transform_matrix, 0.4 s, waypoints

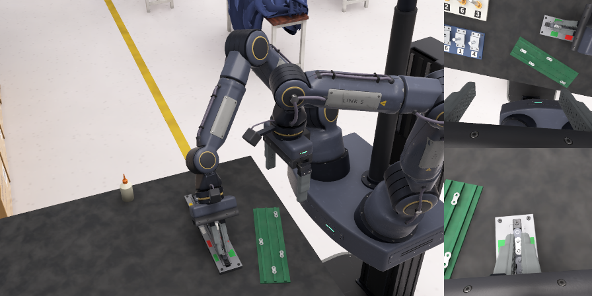R 508 57 37, 8 57 -82, 99 -13 0, 7. L 410 175 306, 0 0 -100, 0 -100 0, 110. Camera 915 920 1061, -35 -72 -60, -89 46 -4
right matrix: 0.110 0.991 0.076 0.508 0.808 -0.134 0.574 0.057 0.579 -0.002 -0.815 0.037; gripper: 0.007
left matrix: 1.000 0.000 -0.002 0.410 0.000 -1.000 -0.001 0.175 -0.002 0.001 -1.000 0.306; gripper: 0.110

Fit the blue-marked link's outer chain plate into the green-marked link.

right matrix: 0.110 0.991 0.077 0.508 0.810 -0.134 0.571 0.057 0.577 -0.001 -0.817 0.036; gripper: 0.015
left matrix: 1.000 0.000 -0.001 0.410 0.000 -1.000 0.000 0.175 -0.001 0.000 -1.000 0.306
